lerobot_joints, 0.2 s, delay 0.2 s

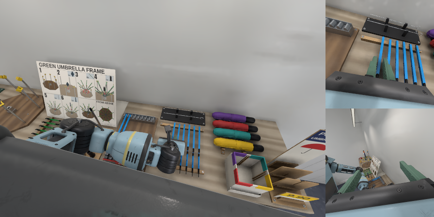R joints 53 48 1 113 -63 68 -28, 434 -236 540, 31 95 -7, 95 -31 4, 110. L joints 62 21 -98 102 -2 -84 -80, 450 56 31, 75 5 -66, 7 -100 0, 17. Torso joints 498. Base. Head 14 49. Camera 115 19 639, 63 16 -76, 25 -97 0
{"right_j1.pos": 53.4, "right_j2.pos": 48.0, "right_j3.pos": 0.7, "right_j4.pos": 113.2, "right_j5.pos": -63.1, "right_j6.pos": 67.9, "right_j7.pos": -27.8, "right_grip.pos": 100, "left_j1.pos": 61.6, "left_j2.pos": 20.6, "left_j3.pos": -97.5, "left_j4.pos": 101.9, "left_j5.pos": -2.1, "left_j6.pos": -84.3, "left_j7.pos": -80.0, "left_grip.pos": 15, "t1.pos": 497.6, "forward.pos": 0.0, "left.pos": 0.0, "turn_left.pos": 0.0, "pan.pos": 14.3, "tilt.pos": 49.3}

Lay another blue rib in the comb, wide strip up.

{"right_j1.pos": 53.4, "right_j2.pos": 48.0, "right_j3.pos": 0.7, "right_j4.pos": 113.2, "right_j5.pos": -63.1, "right_j6.pos": 67.9, "right_j7.pos": -27.8, "right_grip.pos": 100, "left_j1.pos": 61.5, "left_j2.pos": 20.8, "left_j3.pos": -97.7, "left_j4.pos": 101.9, "left_j5.pos": -2.2, "left_j6.pos": -84.0, "left_j7.pos": -80.1, "left_grip.pos": 15, "t1.pos": 497.4, "forward.pos": 0.0, "left.pos": 0.0, "turn_left.pos": 0.0, "pan.pos": 14.3, "tilt.pos": 49.2}
